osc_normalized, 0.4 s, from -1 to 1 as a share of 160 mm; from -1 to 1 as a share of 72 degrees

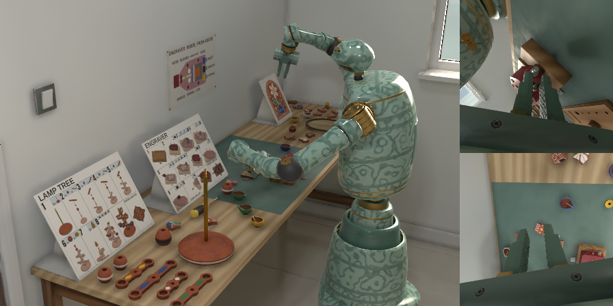R 454 -331 376, 20 -17 -96, -98 1 -20, 21. L 426 107 77, -58 -56 -59, 79 -23 -57, 11. Base. Camera 117 2371 1079, 20 -91 -38, -98 -21 1

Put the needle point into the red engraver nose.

[0.000, 0.000, 0.000, 0.000, 0.000, 0.000, 0.62, -0.092, 0.028, -0.137, 0.010, 0.049, 0.010, 0.84, 0.000, 0.000, 0.000]
